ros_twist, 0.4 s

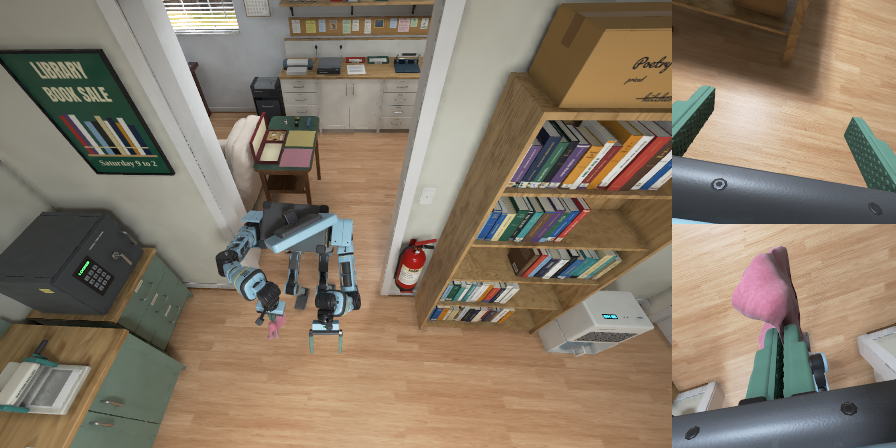R 565 -14 230, 7 -11 -99, 0 -99 11, 3. L 662 234 186, 75 8 -66, 10 -99 -1, 108. Base. Camera 1002 346 1430, -64 -9 -77, -12 99 -2

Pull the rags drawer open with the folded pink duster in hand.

right_twist: {linear: {x: 0.000, y: 0.000, z: 0.000}, angular: {x: 0.00, y: 0.00, z: 0.00}}
right_gripper: {position: 0.000}
left_twist: {linear: {x: 0.000, y: 0.000, z: 0.000}, angular: {x: 0.00, y: 0.00, z: 0.00}}
left_gripper: {position: 0.108}
cmd_vel: {linear: {x: 0.174, y: -0.013}, angular: {z: 0.282}}
